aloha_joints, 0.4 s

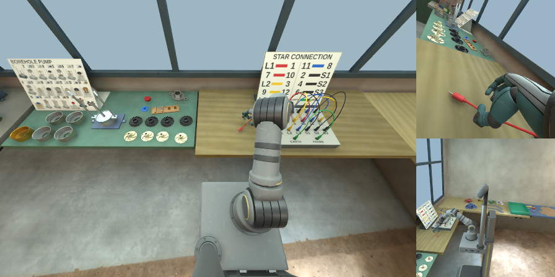R joints -1 49 -36 91 -98 -74 71, 523 -64 43, -6 28 -96, 74 66 14, 13, tips 14 22 90, 14 58 92, 5 37 62. Torso joints 525. Base. Head 0 57. Camera 10 158 664, 54 0 -84, 0 -100 0
[-0.016, 0.859, -0.627, 1.586, -1.711, -1.297, 1.244, 0.17, 0.014, 0.022, 0.090, 0.014, 0.058, 0.092, 0.005, 0.037, 0.062, 0.525, 0.000, 0.000, 0.000, -0.002, 0.999]

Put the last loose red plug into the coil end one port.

[0.082, 1.146, -0.548, 1.093, -1.799, -1.580, 1.763, 0.16, 0.014, 0.022, 0.090, 0.014, 0.058, 0.092, 0.005, 0.037, 0.062, 0.525, 0.000, 0.000, 0.000, -0.003, 0.999]
